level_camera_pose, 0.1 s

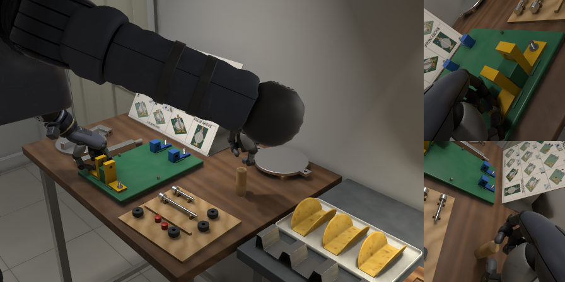R 75 567 1001, 0 100 0, -45 0 89, 14, tips 18 26 107, 18 67 108, 6 44 74, -10 40 66, -22 39 59. L -326 673 1130, 0 100 1, -97 0 -25, 3, tips 17 -34 106, 18 -58 108, 7 -44 66, -10 -42 59, -22 -41 54. Base. Camera 699, 0 46 89, 100 0 0
R519642500500600500455500589014t500500500i500500500m500500500r500500500l500500500 L418668533500600501403500475003t500500500i500500500m500500500r500500500l500500500 B500500500

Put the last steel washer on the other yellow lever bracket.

Rm500500499r500500499 L418668533500600501403500475004t500502500i500498500r500500499l501500500
